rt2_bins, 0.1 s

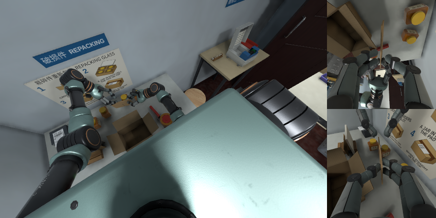R 545 -40 259, 43 73 -53, 89 -45 11, 0, tips 0 -8 145, 12 7 146, -12 7 146. L 581 37 298, -20 -41 -89, 90 -43 0, 15, tips 0 17 145, 12 -16 147, -12 -16 146. Base. Camera 106 -34 902, 36 -24 -90, -54 -84 0

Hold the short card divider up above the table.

0 128 128 128 128 128 128 255 128 128 128 128 128 128 128 128 128 128 128 128 128 128 128 224 128 128 128 128 128 128 128 128 128 128 128 128
